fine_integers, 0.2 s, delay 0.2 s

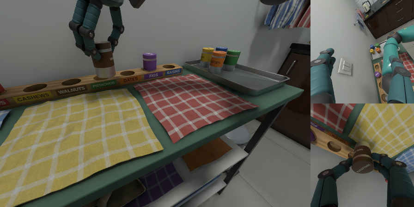R 511 -63 126, 26 22 -94, -65 76 0, 40, tips 0 -29 145, 12 28 146, -12 29 147. L 468 -160 499, 25 -87 -43, -78 8 -62, 126, tips 0 75 145, 12 -74 147, -12 -74 147. Base. Head -26 34. Camera 181 -39 176, 75 -37 -55, -44 -90 0
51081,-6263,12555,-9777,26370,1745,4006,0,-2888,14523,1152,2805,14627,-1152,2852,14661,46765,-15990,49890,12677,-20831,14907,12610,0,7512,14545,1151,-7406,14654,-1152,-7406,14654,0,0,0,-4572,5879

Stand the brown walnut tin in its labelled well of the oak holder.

52963,467,12553,-10054,26160,1767,2557,0,-1304,14070,1152,1519,14326,-1151,1558,14362,46774,-15975,49883,12670,-20825,14913,12610,0,7515,14544,1152,-7409,14653,-1151,-7409,14653,-20,14,1,-4572,5879
